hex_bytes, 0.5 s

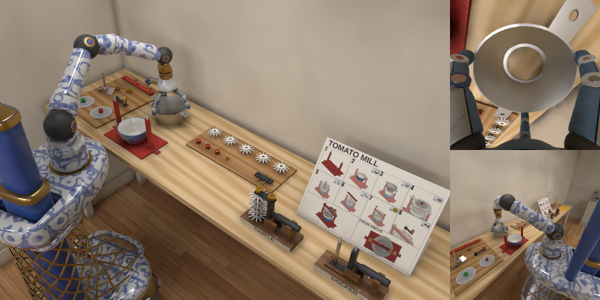R -262 1114 1700, 1 100 -1, 67 0 74, 142, tips 0 -91 141, 77 44 142, -79 45 141. Base. Camera 1987, 0 63 78, 100 0 0

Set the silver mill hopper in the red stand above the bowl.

7F271D5CD800800800000800800800800800800800800800800800800
